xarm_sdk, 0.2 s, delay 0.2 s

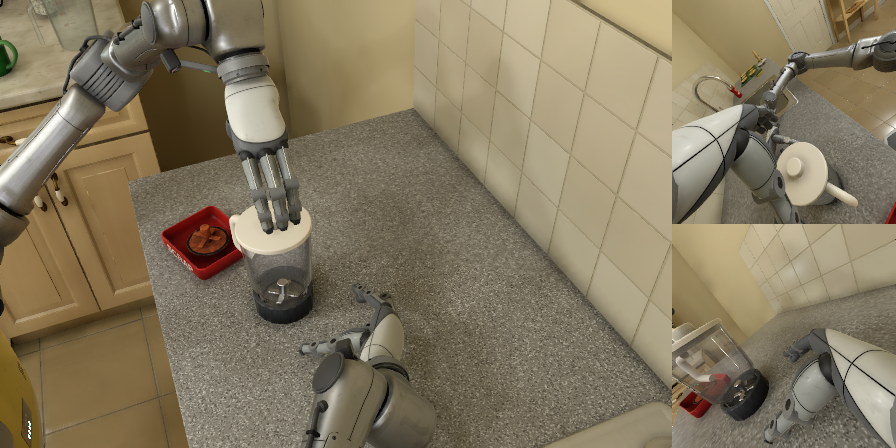R 592 -156 35, -38 82 -42, 91 42 1, 104, tips 9 -10 133, 25 112 135, 7 113 135, -11 43 70. L 539 -57 220, 2 -1 -100, 10 100 -1, 104, tips 7 25 126, 25 -134 120, 6 -130 124, -11 -129 121. Base. Camera 380 -735 768, 27 70 -67, 91 -40 -5
right.set_servo_cartesian([592.1, -155.5, 34.8, 179.2, -65.0, 115.6])
right.set_gripper_position(850)
right.move_thumb(8.8, -9.6, 132.8)
right.move_index(25.0, 112.4, 134.7)
right.move_middle(6.8, 112.8, 135.0)
right.move_ring(-10.6, 43.3, 69.7)
left.set_servo_cartesian([538.5, -57.2, 219.9, -179.3, 1.4, 174.4])
left.set_gripper_position(850)
left.move_thumb(7.0, 24.8, 126.0)
left.move_index(25.3, -133.8, 119.8)
left.move_middle(6.4, -130.4, 123.9)
left.move_ring(-11.0, -128.8, 120.9)
base.move(0.0, 0.0, 0.0)

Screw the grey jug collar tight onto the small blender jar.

right.set_servo_cartesian([603.0, -179.8, 38.8, 179.4, -64.9, 115.5])
right.move_thumb(8.9, -9.9, 132.9)
right.move_index(26.0, 112.3, 134.8)
right.move_middle(7.0, 112.4, 135.2)
right.move_ring(-10.6, 43.1, 71.0)
left.set_servo_cartesian([537.6, -57.9, 255.2, -179.3, 1.4, 184.4])
left.move_thumb(7.2, 24.9, 125.7)
left.move_index(25.3, -130.2, 123.3)
left.move_middle(6.3, -127.7, 125.5)
left.move_ring(-11.0, -129.0, 121.4)
base.move(-0.1, 0.1, 0.0)
